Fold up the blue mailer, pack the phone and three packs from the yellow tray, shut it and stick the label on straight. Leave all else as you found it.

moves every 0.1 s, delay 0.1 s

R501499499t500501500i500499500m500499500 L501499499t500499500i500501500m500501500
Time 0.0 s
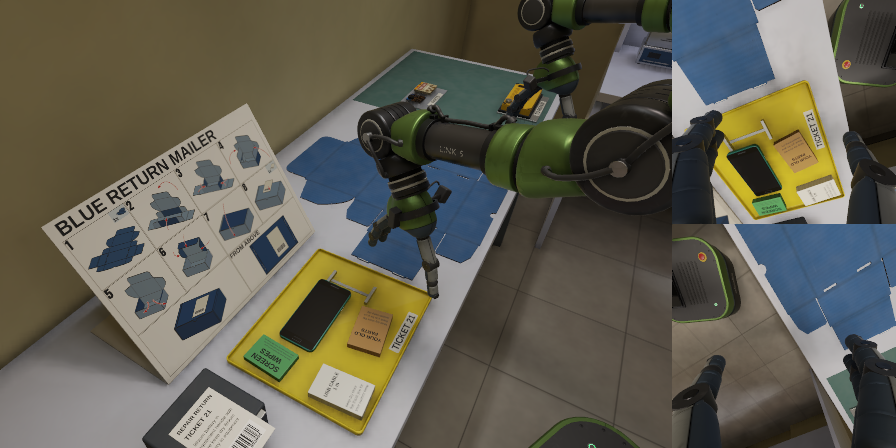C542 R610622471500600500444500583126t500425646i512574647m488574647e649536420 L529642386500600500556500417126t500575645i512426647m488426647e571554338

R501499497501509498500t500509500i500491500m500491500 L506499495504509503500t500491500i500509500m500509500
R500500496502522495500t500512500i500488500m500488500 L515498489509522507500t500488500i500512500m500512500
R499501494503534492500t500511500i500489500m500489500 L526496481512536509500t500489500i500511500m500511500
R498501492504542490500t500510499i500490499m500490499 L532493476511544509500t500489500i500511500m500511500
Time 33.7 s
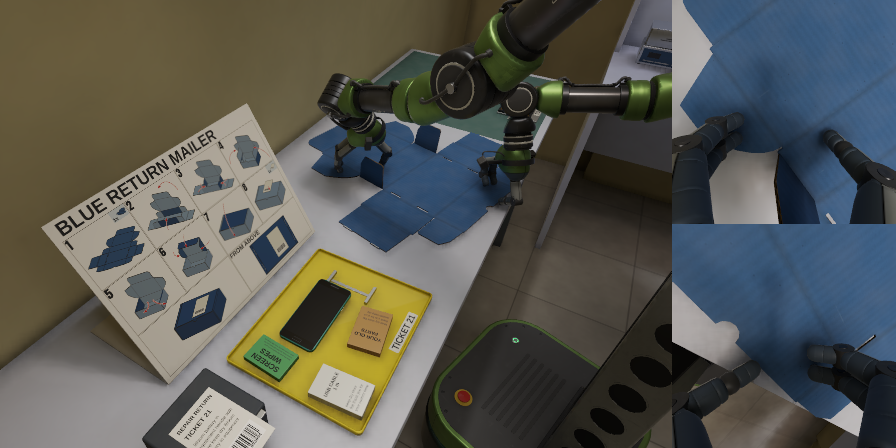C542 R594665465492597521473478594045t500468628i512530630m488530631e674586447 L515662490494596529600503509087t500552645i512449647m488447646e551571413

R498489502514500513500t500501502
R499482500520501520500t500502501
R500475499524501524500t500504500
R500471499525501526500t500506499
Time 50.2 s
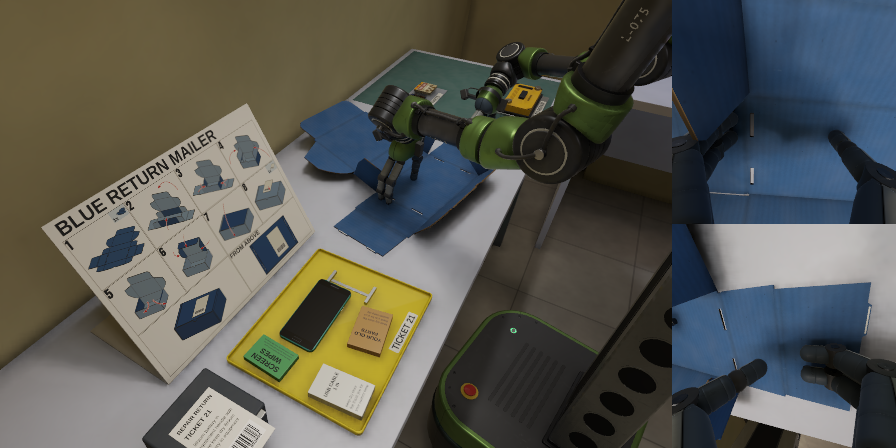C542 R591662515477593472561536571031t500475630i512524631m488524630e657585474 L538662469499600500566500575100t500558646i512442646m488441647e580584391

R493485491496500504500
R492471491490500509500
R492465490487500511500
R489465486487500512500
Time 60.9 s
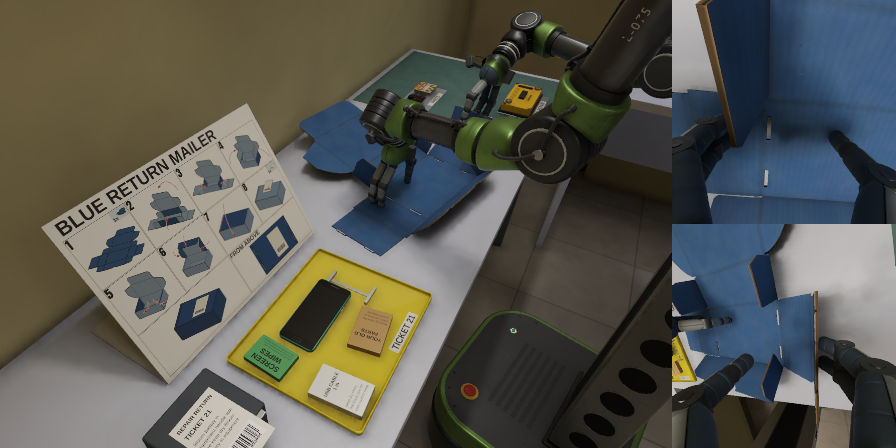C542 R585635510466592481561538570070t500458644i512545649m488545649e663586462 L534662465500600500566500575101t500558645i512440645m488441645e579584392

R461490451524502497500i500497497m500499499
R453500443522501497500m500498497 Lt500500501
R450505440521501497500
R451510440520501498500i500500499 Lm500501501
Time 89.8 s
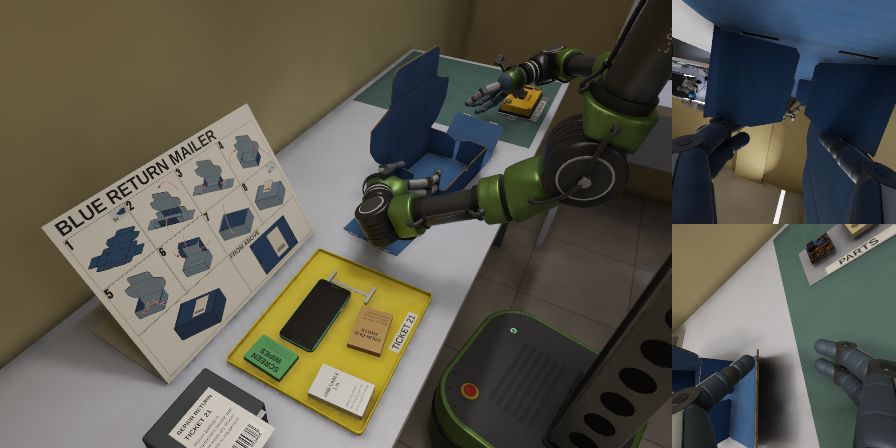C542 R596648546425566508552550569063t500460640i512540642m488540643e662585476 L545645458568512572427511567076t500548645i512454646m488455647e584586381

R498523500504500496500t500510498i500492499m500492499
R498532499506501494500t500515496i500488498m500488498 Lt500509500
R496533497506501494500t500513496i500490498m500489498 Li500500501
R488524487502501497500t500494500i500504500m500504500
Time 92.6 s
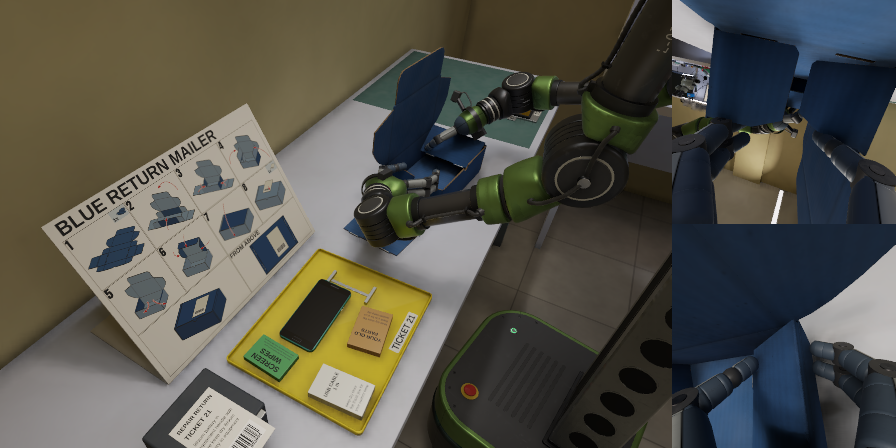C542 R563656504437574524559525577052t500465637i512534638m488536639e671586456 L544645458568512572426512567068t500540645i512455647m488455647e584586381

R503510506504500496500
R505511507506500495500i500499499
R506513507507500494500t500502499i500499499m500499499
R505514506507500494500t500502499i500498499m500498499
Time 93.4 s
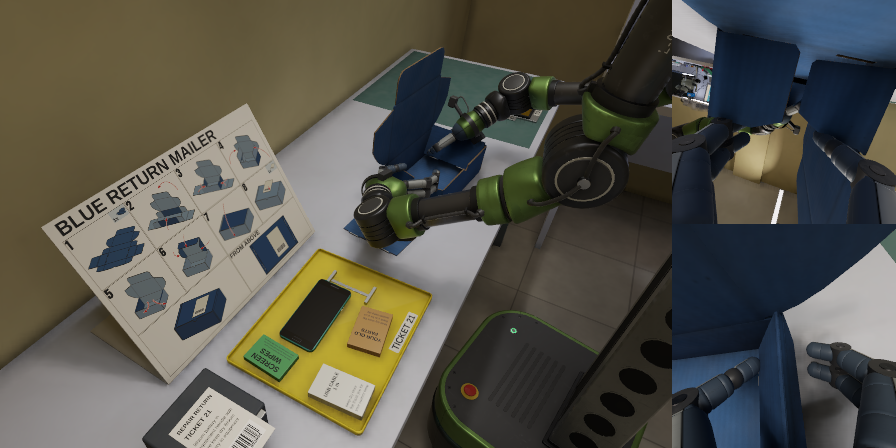C542 R565661507446578532562511578045t500469635i512531636m488531636e670586457 L544645458568512572427512567068t500541645i512456647m488455647e584586381

R501520501507498499500t500505498i500497498m500498499
R501520501508498499500t500506497i500497498m500497498
R500519501508498499500i500497498
R500519500506499501500t500506497i500498498m500497498
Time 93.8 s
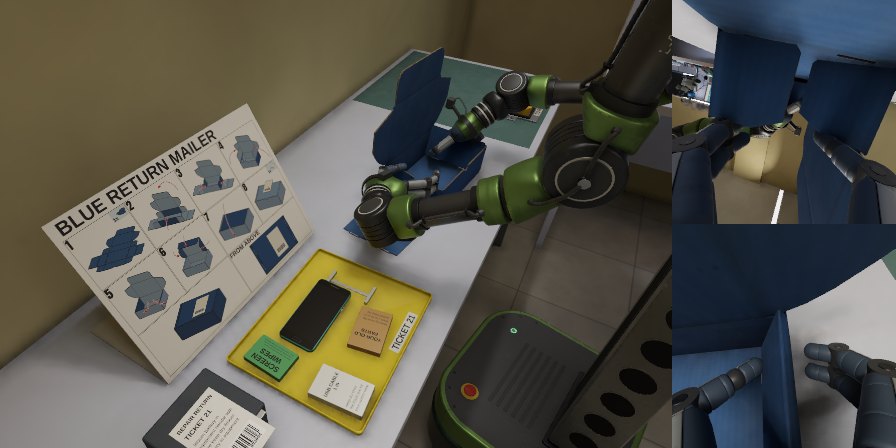C542 R566661508451579536561501579038t500472633i512528634m488528634e669586458 L544645458568512572427512567069t500541645i512456647m488455647e583586381

R500518500t500510492i500492494m500492494
Rt500502497i500497497m500497497
hold
Rt500497502
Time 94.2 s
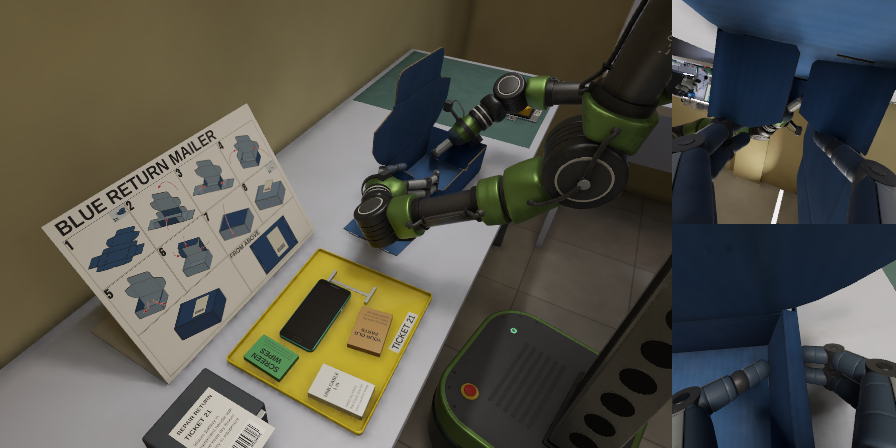C542 R565662508454579540561496579027t500478628i512522630m488522630e669586458 L544645458568512572427512567069t500541645i512455647m488455647e583586381

Rt500497502
Rt500498501
R502510501499498506500t500504500i500496500m500495500
R502505501t500505500
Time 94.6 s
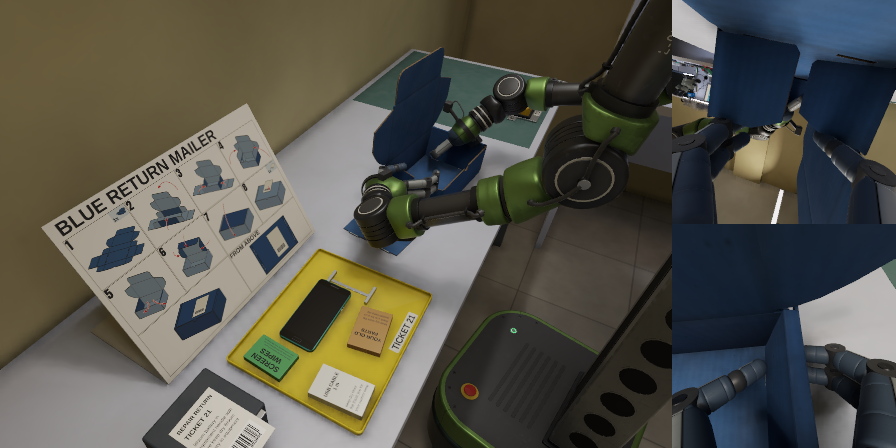C542 R565663508454579540562496579031t500475630i512523630m488523630e669586458 L544645458568512572427512567069t500541645i512455647m488455647e584586381

R502499501t500507500i500492500m500492500
R502492502t500503498i500499499m500500499
R501489502501498505500t500506495i500498498m500498498
R501490502t500510492i500494496m500494496
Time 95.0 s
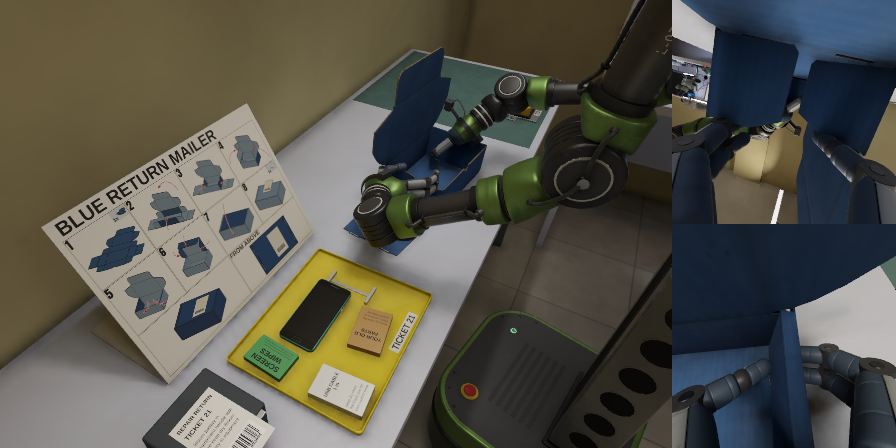C542 R565661508453579539562498579021t500480629i512518630m488518630e670586457 L544645458568512572427512567068t500540645i512455647m488455647e584586381

R500494501t500512492i500492496m500492496
R500500500t500511494i500491496m500491496
R499503500t500509497i500492498m500492498
Ri500492498m500492498
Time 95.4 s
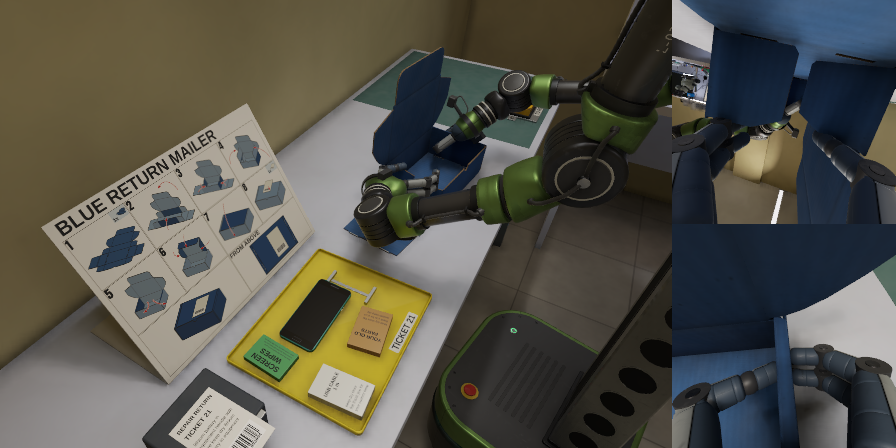C542 R566660508450577539561499579005t500490622i512513627m488513627e672586456 L544645458568512572427512567068t500540645i512455647m488455647e584586381

Rt500506500i500491498m500491498
R499503499t500506499i500491497m500491497
Rt500507498i500490496m500490496
Rt500508496i500489495m500489495
R499505499500500499500t500506498i500491496m500491496
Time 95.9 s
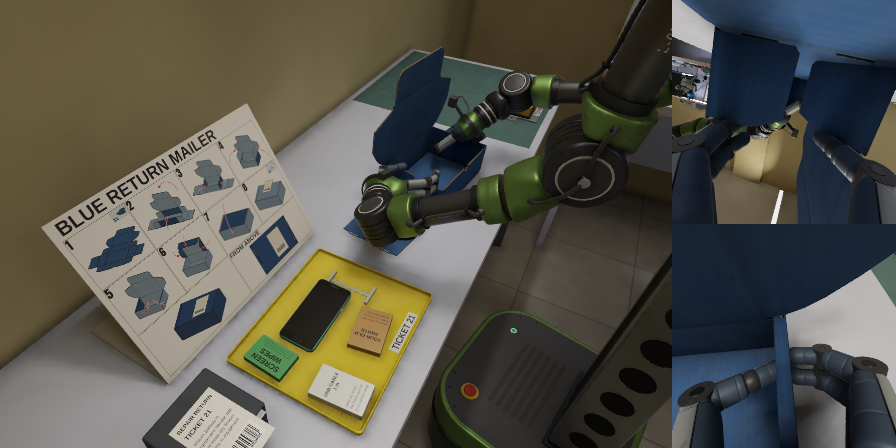C542 R566659508449577539561500579004t500491624i512512628m488512628e672586456 L544645458568512572426512567069t500541645i512455647m488455647e584586381

R499509500502500498500t500504499i500492497m500492497
R499513500503500497500t500502501i500494498m500494498
R499517500503499497500t500501501i500495498m500495498
R499519500
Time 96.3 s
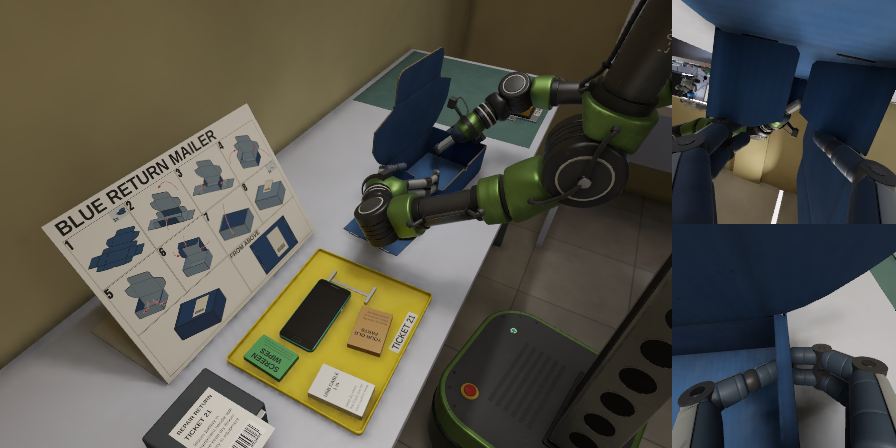C542 R566660508450576541561497579004t500490626i512512628m488512628e672586456 L544645458568512572426512567069t500541645i512455647m488455647e584586381

R499520500501500498500i500497500m500497500
R499522500
R499522500t500501500
R499520500i500498500m500498500
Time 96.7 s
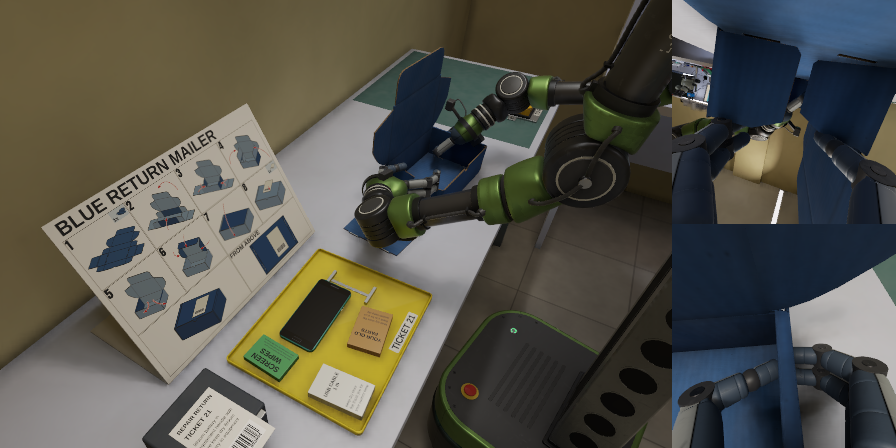C542 R566662508454579541561495579005t500490626i512512629m488512629e670586457 L544645458568512572426512567070t500542645i512455647m488455647e584586381

R499517500502499503500t500501500i500499500m500499500
R498512500t500499500i500500499m500500499
R498503501502498506500t500498500i500501499m500501499
R498495501500498507500t500499500i500499499m500499499
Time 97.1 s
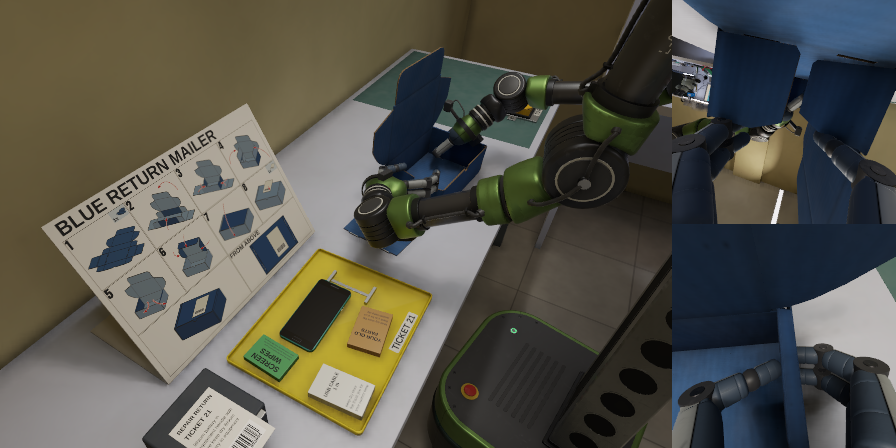C542 R566662508456580541562494578007t500489627i512514630m488513629e669586458 L544645458568512572427512567069t500541645i512455647m488455647e583586381

R499490501499498508500t500499500i500500499m500500499
R499489501t500493501i500505500m500505500
R499491501499499506500t500487501i500512500m500512500
Rt500485502i500511501m500511501
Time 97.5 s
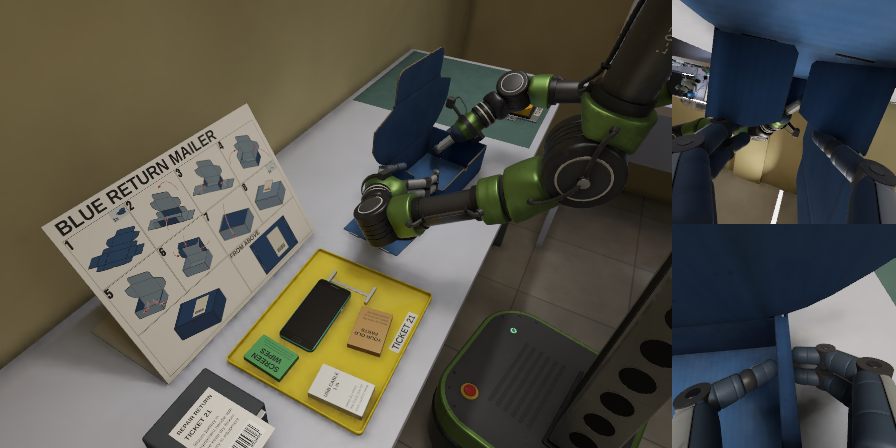C542 R566660508451578540561498579015t500484628i512517629m488516629e671586457 L544645458568512572427512567068t500540645i512454647m488455647e584586381

Rt500487501i500506501m500507501
R499500500t500491501i500502501
hold
Rt500498501
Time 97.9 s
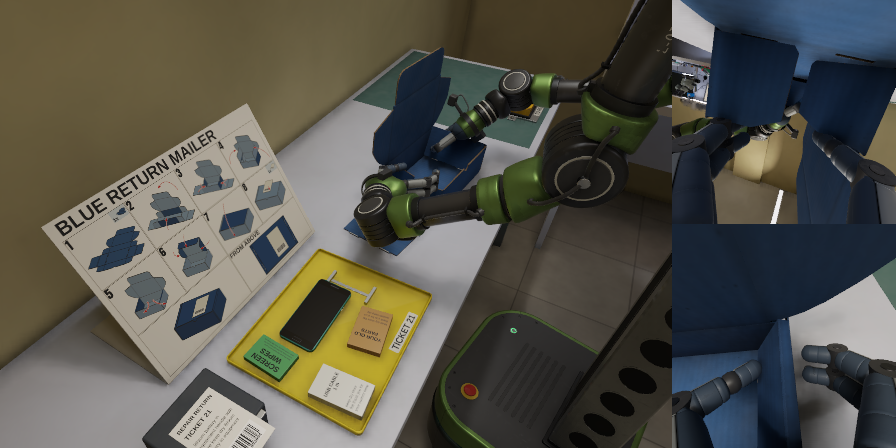C542 R566659508449577539561500579038t500469629i512525630m488525630e672586456 L544645458568512572426512567068t500540645i512454647m488455647e584586381

Rt500500501
Rt500502501
Rt500503500
Rt500504500
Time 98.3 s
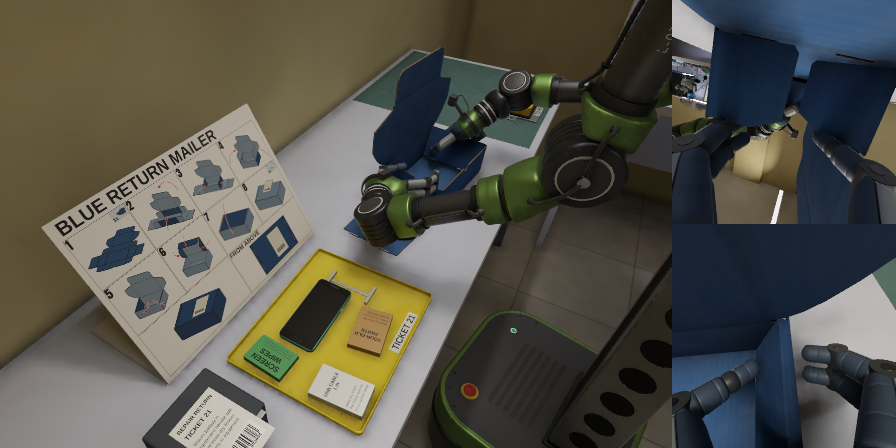C542 R566659508449577539561500579039t500469630i512525631m488525630e672586456 L544645458568512572426512567068t500540645i512454647m488455647e584586381

R500501500t500504500
Rt500504500
hold
R500501501t500503499
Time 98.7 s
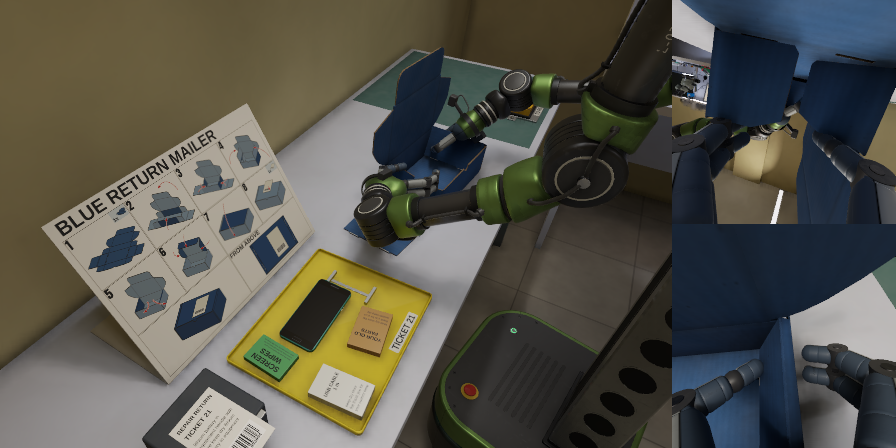C542 R566659508449577539561500579036t500472630i512525631m488525630e672586456 L544645458568512572426512567068t500540645i512454647m488455647e584586381

Rt500503499
Rt500503499
hold
hold
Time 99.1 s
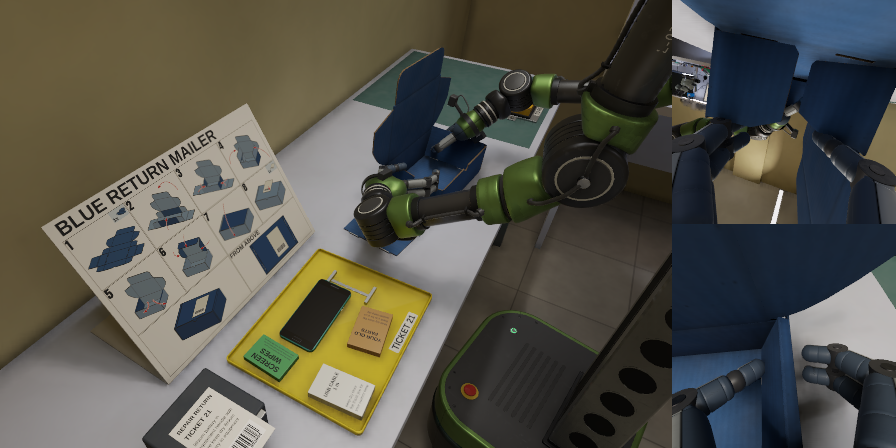C542 R566659508449577539561500579034t500474630i512525631m488525630e672586456 L544645458568512572426512567068t500540645i512454647m488455647e584586381

Rt500502499
R499501499
R496502497500499499500t500506497i500496499m500497499
R496503496t500510495i500493497m500494498
R498501499t500514493i500490496m500490497
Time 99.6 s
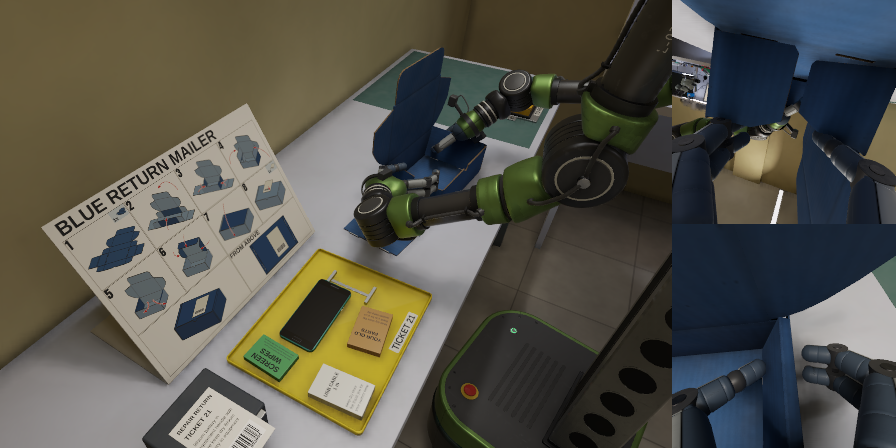C542 R566659508449577539561500579032t500475629i512525630m488525630e672586456 L544645458568512572426512567068t500540645i512454647m488455647e584586381

R500500502t500510495
R502498503
R501498503t500502500i500495499m500495499
Rt500505500i500494499m500494499
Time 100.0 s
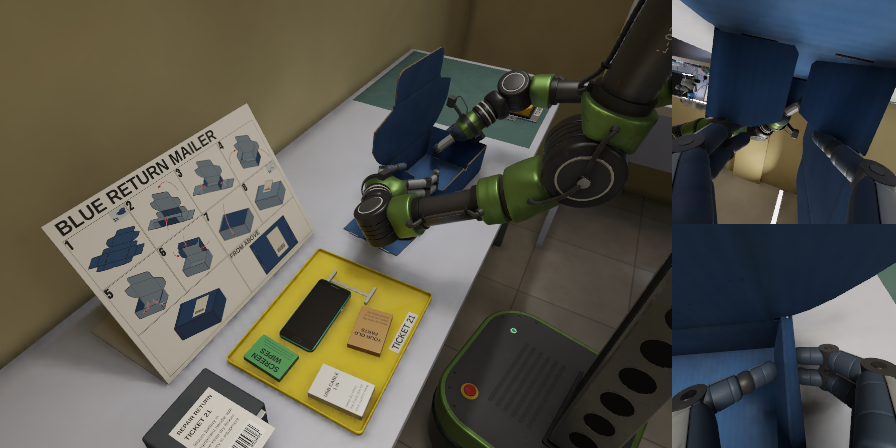C542 R565659508450577539560499580013t500486624i512517627m488517628e672586456 L544645458568512572426512567068t500540645i512454647m488455647e584586381

R500499501
Rt500506499i500494499m500494499
Rt500506498i500493499m500493498
Rt500507497i500493498m500493497
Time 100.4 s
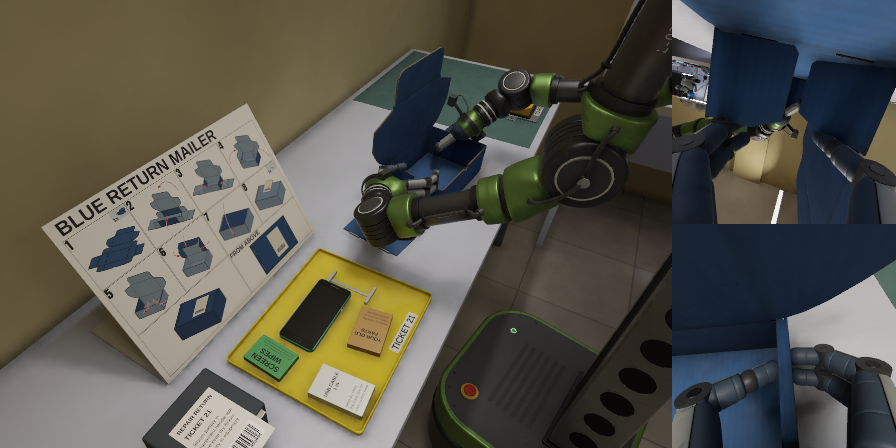C542 R566659508450577539560499580007t500489625i512513628m488513628e672586456 L544645458568512572426512567068t500540645i512454647m488455647e584586381

R499501500t500508496i500492497m500492496
R499503500i500492496m500492496
R499505500t500509496i500490496m500490496
R499507500
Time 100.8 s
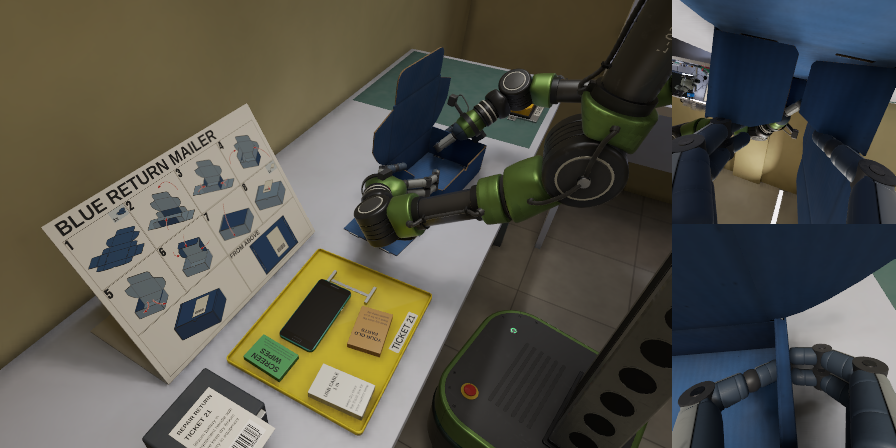C542 R566659508450577539560499580004t500491625i512512628m488512628e672586456 L544645458568512573426512567068t500540645i512454647m488455647e584586381

Rt500509495
hold
R499507499
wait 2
R499511500501500498500t500507496i500491496m500491496
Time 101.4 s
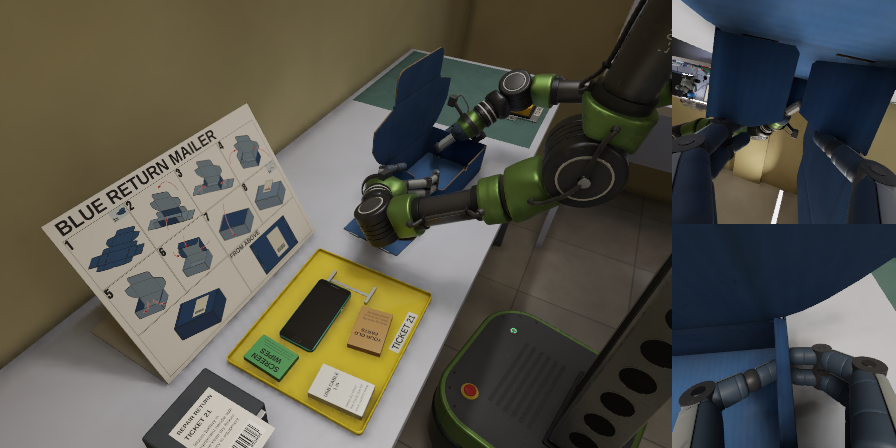C542 R566659508449577540561499580004t500491625i512512628m488512628e672586456 L544645458568512572426512567069t500541645i512455647m488455647e584586381

R499515500503500497500t500505498i500493498m500493497
R500519500t500503499i500494498m500494498
R500522500i500496499m500496499
R500521500t500503500m500497500
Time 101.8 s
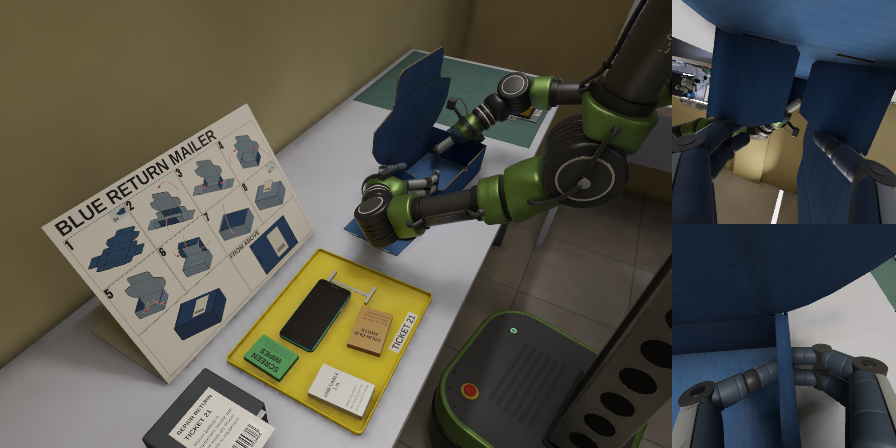C542 R566661508451577542561496579004t500491625i512512628m488512628e671586457 L544645458568512572426512567069t500541645i512455647m488455647e584586381

R500523500t500502500i500497500
R500523500501499500500m500497500
Rt500502500
Rm500497499
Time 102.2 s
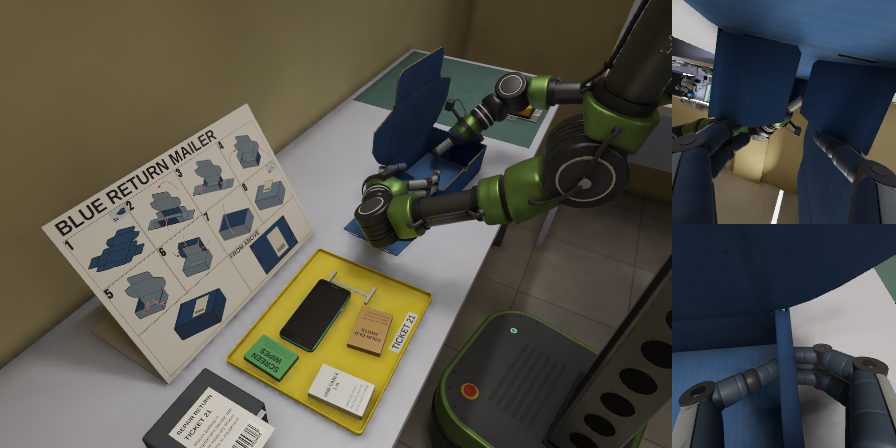C542 R566662508454579541561495579005t500490626i512513629m488512629e670586458 L544645458568512572427512567069t500542645i512456647m488455647e583586381

R498502503500500501500t500501500 L498502503500500500500
hold
Rt500503499i500496499
R498501502
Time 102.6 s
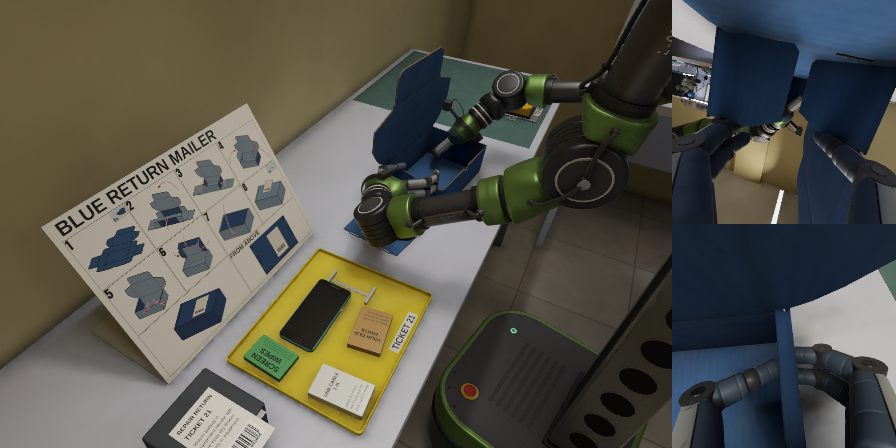C542 R566662509457581540561494579005t500490627i512512630m488512629e669586458 L544645458568512572427512567070t500542645i512455647m488455647e584586381

R500502500501499503500
R500502500
R500502500501499503500t500502499i500498499m500498499 L500504500
R500501501502497506500t500500499i500499500m500499500 L499507500
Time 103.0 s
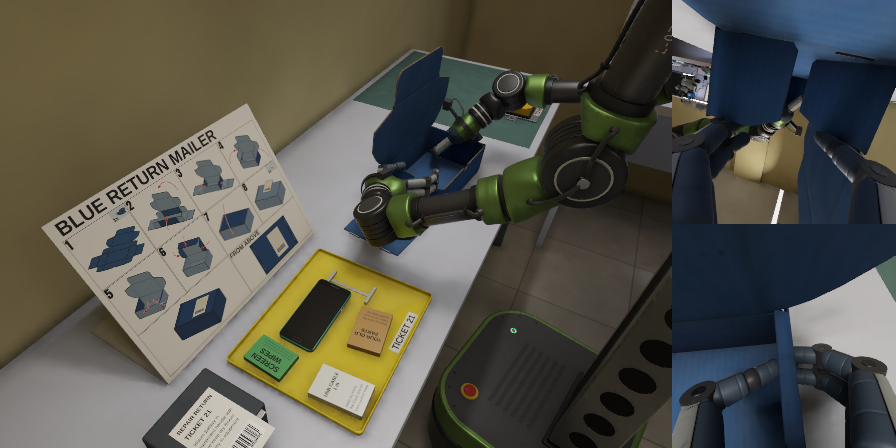C542 R566662509455580540561495579005t500490627i512512630m488512630e670586458 L544645458568512572427512567071t500542645i512454647m488455647e584586381

R500500501503496509500t500499500i500501500m500501500 L499510501t500504500m500499500
R501497501502497509500t500497500i500502500m500502500 L498510501t500505500
R502497500500498507500t500496500i500503499m500504499 L497511502t500507500i500499500m500498500
R502497500499498505500i500503499 Li500499500m500497500
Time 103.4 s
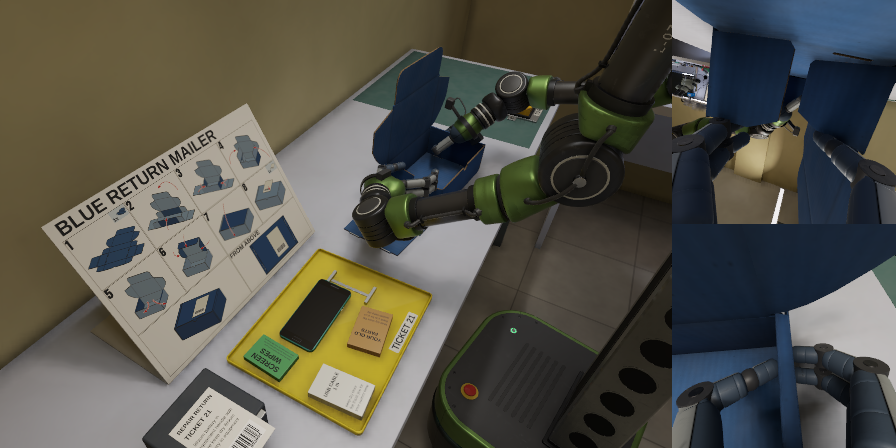C542 R565660509450577541560497580010t500487628i512514631m488514630e670586457 L543645459568511573427511567070t500541645i512454647m488455647e583586382

R501498500499498504500m500502500 Lt500510500m500498500
R500499501499499503500t500500499i500501500 Lt500512500i500499500
R499500501 Lt500513500i500499500
Lt500514499
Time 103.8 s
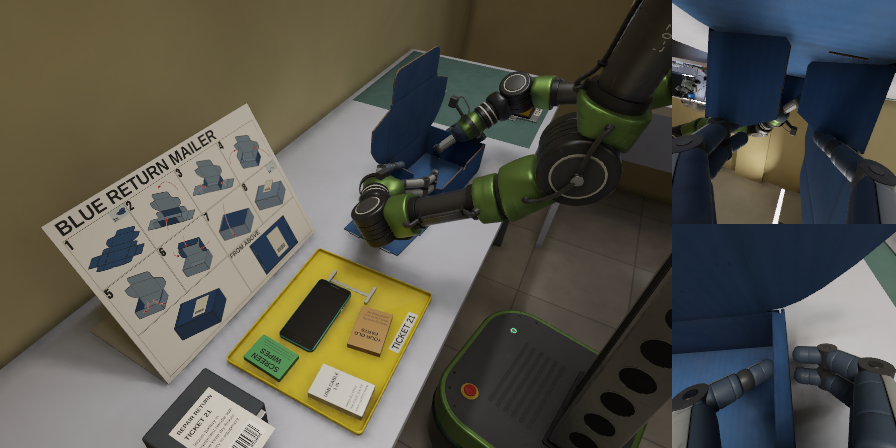C542 R566660509447575539559500581016t500484628i512517630m488517630e671586456 L543645459568512573427510567071t500541646i512453647m488453647e582585382

Lt500515499
Rt500502499 Lt500516499
Lt500516499
Lt500516498
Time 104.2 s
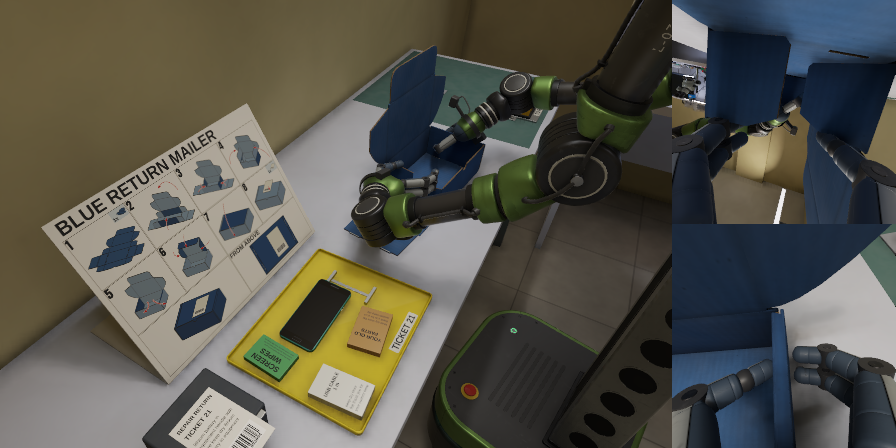C542 R566660509446575539559501581016t500484628i512517630m488517630e671586456 L543645459568511572427510567076t500545646i512452647m488453647e582585382

Rt500502499 Lt500515498i500499500
hold
Rt500502499 Lt500513498
hold
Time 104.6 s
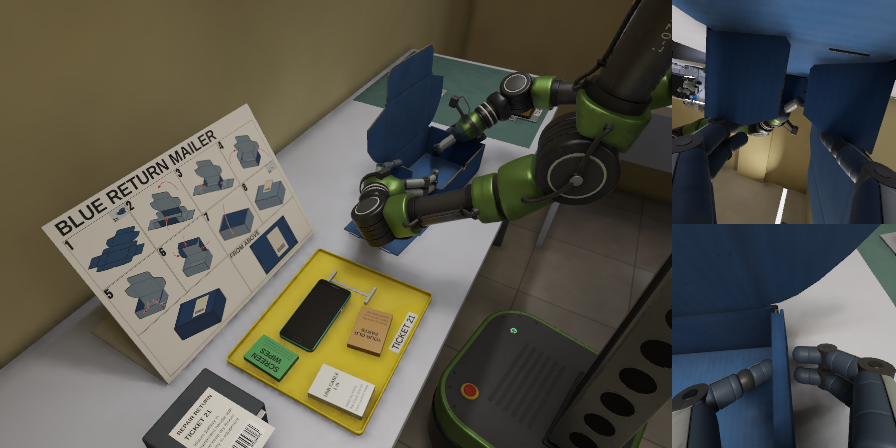C542 R566660509446575539559501581015t500484628i512517630m488517630e671586456 L543645459568511572427509568080t500550646i512452647m488453647e582585382

Rt500503499
Lt500511498
Rt500499502i500499501m500499501 Lt500510498
R498499500t500501500i500498500m500498500
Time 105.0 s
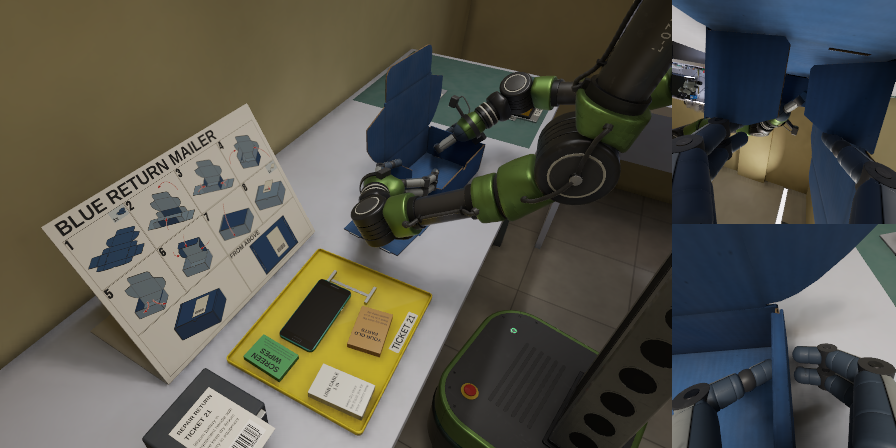C542 R566660509446575539559501581014t500485627i512517630m488517630e671586456 L543645459568511572427509568081t500551645i512452647m488453647e581585382

R498497500t500505497i500495498m500495498
R498497500t500510494i500492496m500492496 Lt500509498
Rt500513492i500491495m500490495 Lt500509499
Rm500493496 Lt500508499
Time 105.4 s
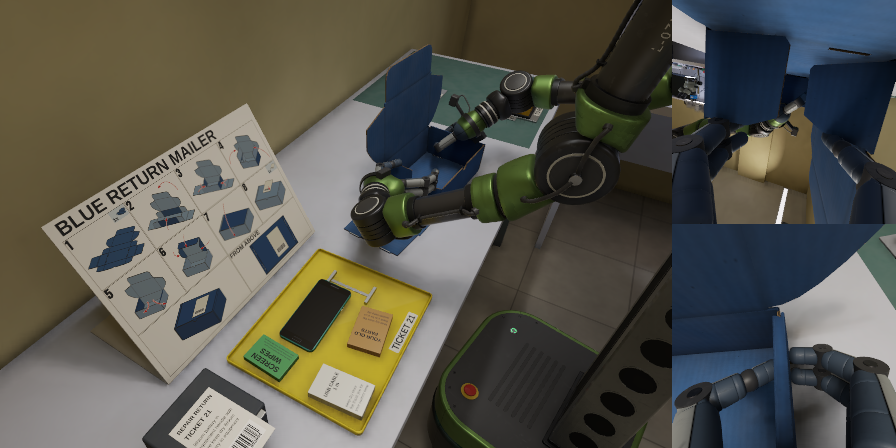C542 R566659509446575539559501581005t500489626i512512628m488512628e672586456 L543645459569511572427509568081t500550645i512452647m488453647e581585382

Rt500511494i500491496m500491496
R499501500
R499503500 Lt500508499
R499505500i500490496m500490496
R499506500 Lt500507499
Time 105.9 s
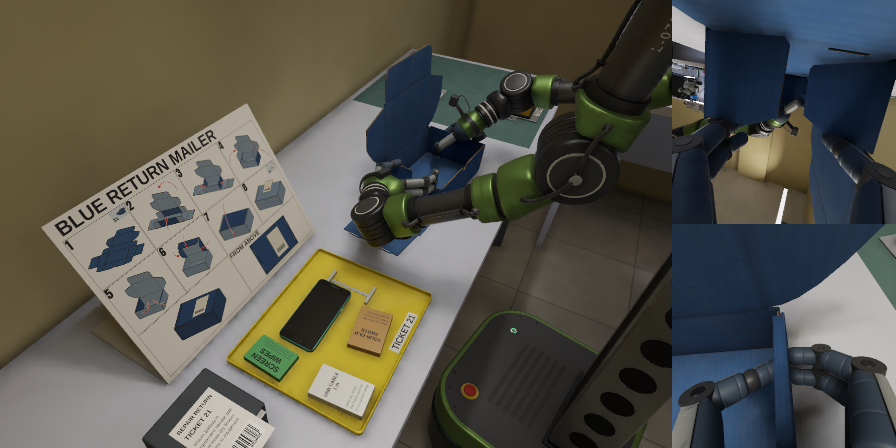C542 R566659509446575539559501581004t500490626i512511628m488511629e672586456 L543645459568511572427509568081t500550645i512452647m488453647e581585382

Rt500510494
R499506500 Lt500507500
R499506500499499499500
Lt500507500
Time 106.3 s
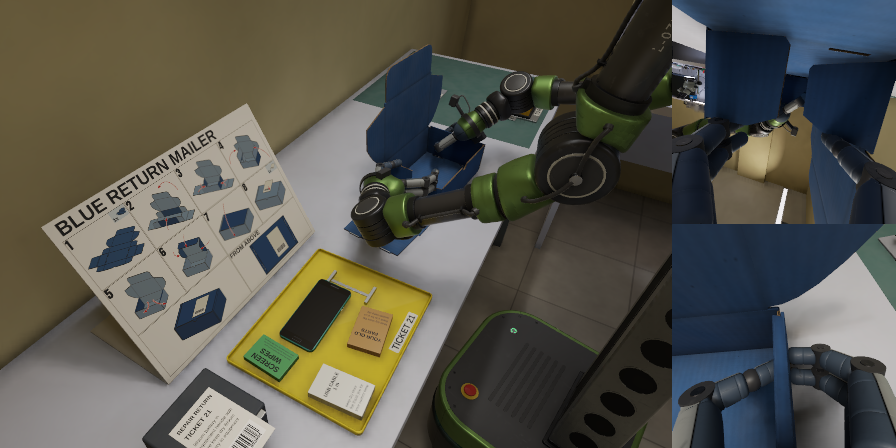C542 R566659509446574539559500581004t500490626i512511629m488511629e672586456 L543645459568511572427509568080t500550645i512452647m488453647e581585382

Rt500509495i500491496m500491496
hold
Rt500508496i500492497m500492497 Lt500506499
R499509501502500498500t500506498i500494498m500494498
R499514502505500496500t500505498i500495498m500495498
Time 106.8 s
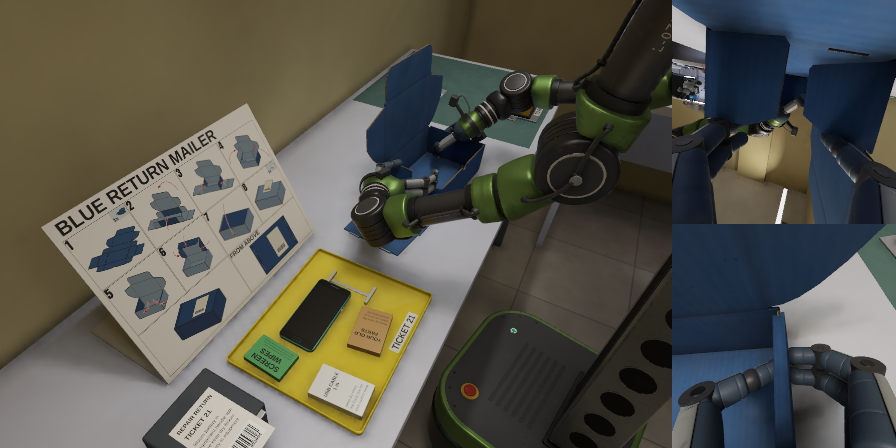C542 R566659509446575539559500581004t500490626i512511629m488511629e671586456 L543645459568511572427509568080t500549646i512452647m488453647e581585382

R499518502t500504499i500496499
R499520502503499497500t500503499m500497499 Li500499501
R499521502i500497500
R499522501m500498500 L499511500496499498500
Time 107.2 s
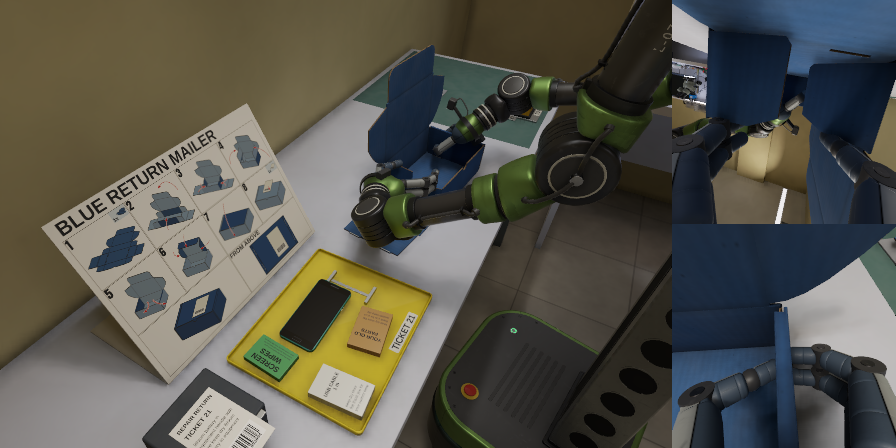C542 R566661509449575542558495581005t500489627i512511629m488511628e671586457 L543645459568511572427509568079t500549646i512453647m488453647e581585382

R499522501501500500500
Rt500503499i500497499
R498517501t500501500i500499500m500499500 Li500498499
R498513502t500500499i500500499m500500499
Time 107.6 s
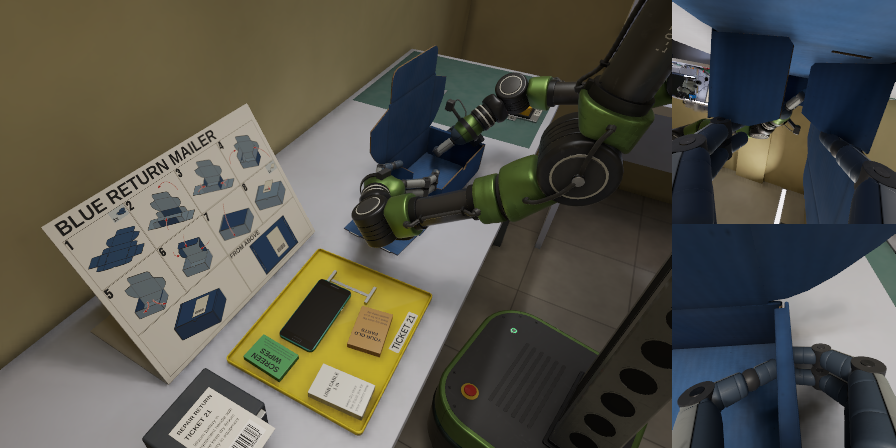C542 R566662509451577541559494581005t500489627i512512630m488511629e669586458 L543645459568512572427510567078t500548646i512453648m488453647e581585382

R498505502502499505500t500498500i500502500m500502500 Lt500508499i500497499
R498496502501499506500t500500499i500500499m500500499
R498492501499499507500t500499500i500501500m500501500
R498489501499499508500t500496500i500504500m500504500 Lt500509499
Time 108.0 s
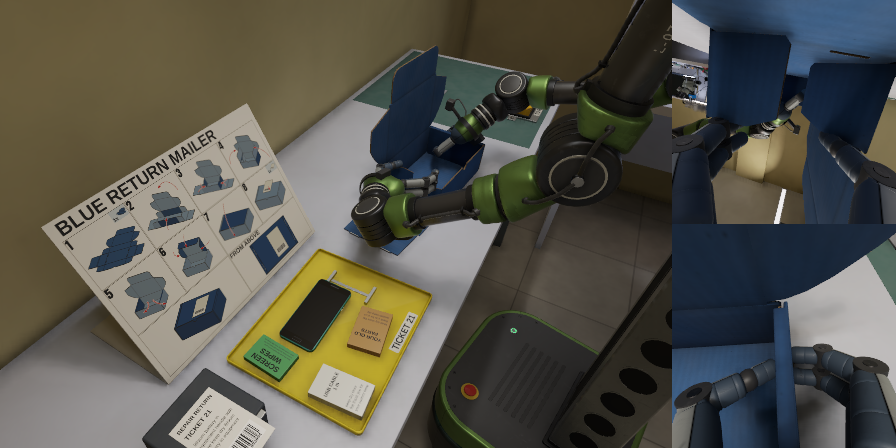C542 R566661509451578540558495581008t500487627i512513630m488512629e670586457 L543645459568512572427510567078t500547646i512452647m488453647e582586382

R498490501498500506500t500487501i500511501m500512501 Lt500510499i500498500
R499494500499500504500t500485501i500511501
R499498500t500490501m500509501 Lt500511499
Rt500497501 Li500499500
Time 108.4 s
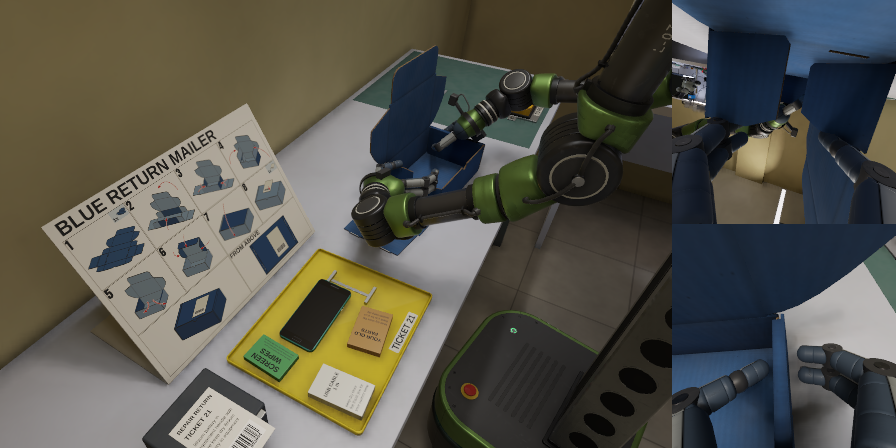C542 R566658509446575538558500581030t500475628i512522630m488522630e671586456 L543645459568512572427510567078t500547646i512452646m488453647e582586382

hold
Lt500511499
hold
Lt500512498
R502495498498500498500t500493500i500507500m500507500 L499507500t500517498i500494500m500494500
R511480492494500492500t500485511i500516511m500516511 L499497499t500518497i500493500
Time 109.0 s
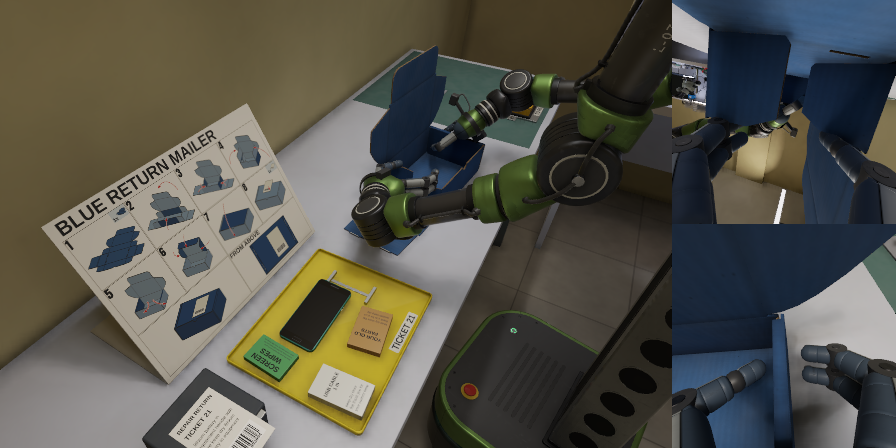C542 R566658509446575538558501581033t500474629i512525631m488525630e671586456 L543645459568512572427510567079t500548646i512452647m488453647e582586382

R518465486492501488500t500485515i500517515m500517516 L494488493t500518497i500492500
R518455478492501486500i500512513 L483482478t500514497i500494499m500498500
R511454470493501487500t500495507i500506507m500505507 L473482466499502502500t500493501i500507500m500507500
R497463459496501489500t500496503i500502502m500502502 L470489460501509512500t500483502i500512499m500512496
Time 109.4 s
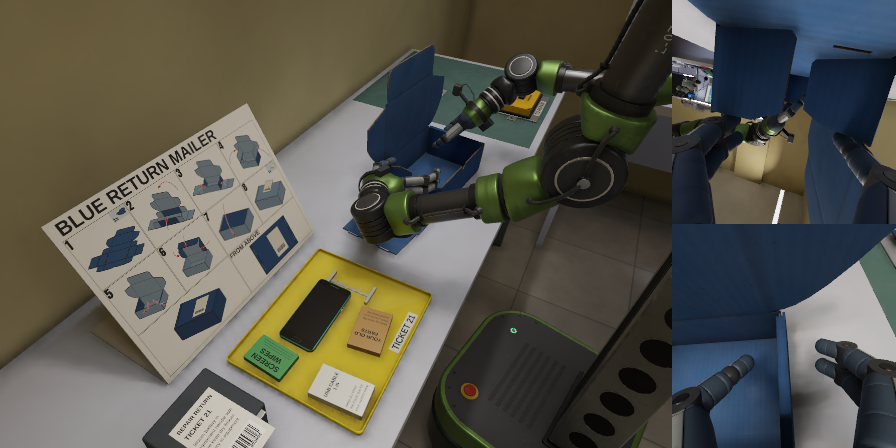C542 R570650506454582533559500581067t500458642i512542644m488542644e675585453 L542643457568513572427512567101t500565643i512445647m488447647e585586381

R487476452498501490500m500501501 L472498463502517523500t500483502i500513497m500512494
R480492450499500491500 L476506469503524532500t500486497i500513491m500513487
R480509457499500493500 L479511474503528538500t500487490i500514485m500512487
R486531472499500495500 L482513477504530541500t500486485i500511487m500511490
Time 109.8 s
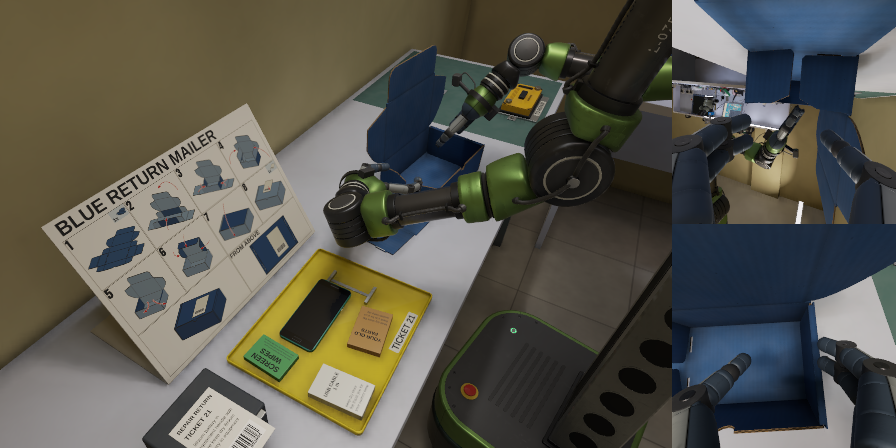C542 R568641492464588531559496580072t500455645i512544646m488544647e677585455 L533641445573525563435498576070t500547645i512459643m488462640e577585381

R494541486 L483513478504530542500t500488488i500510493m500510496
R499534495 L485513478504530542500t500489493i500504498m500502499
L485513478504530542500t500491497i500505499m500504499
R501506499 L486514478504531542500t500495497i500506498m500506498
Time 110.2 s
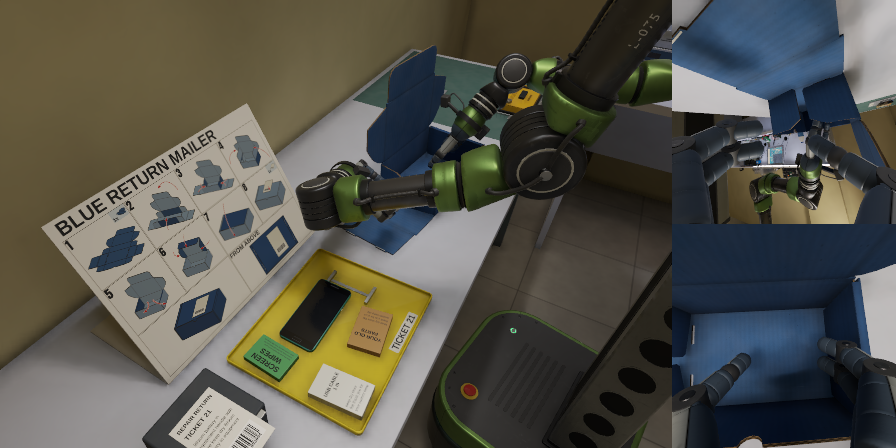C542 R564651485469590530559493580073t500454645i512544646m488544647e674586458 L527646438572557541470472591041t500531631i512472631m488474631e570583383

L486514478504531542500t500498500i500502500m500502500
L486514478504531542500t500496498i500502499m500502499
L487514477504530542500t500499501i500500501m500499501
L487514477504530542500
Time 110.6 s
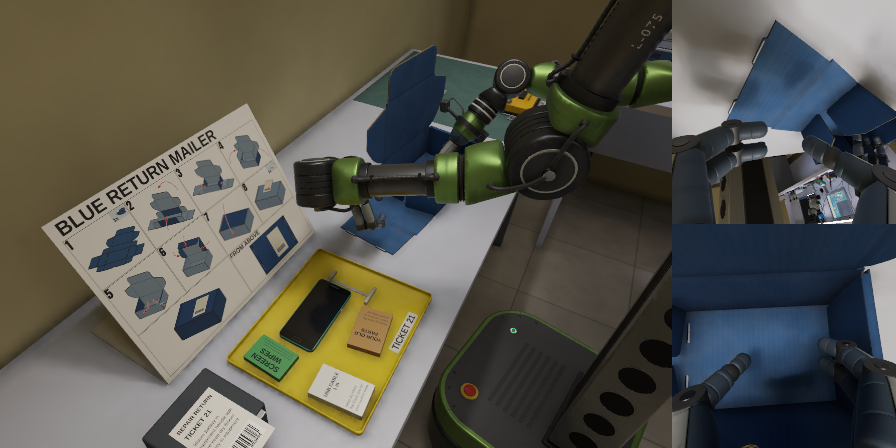C542 R564652485468590530559494581073t500454645i512544646m488544647e674586458 L522651430549584523516466592032t500526629i512476630m488477630e572584383

L489513479504527537500
L493509486502519526500
L496504493
hold
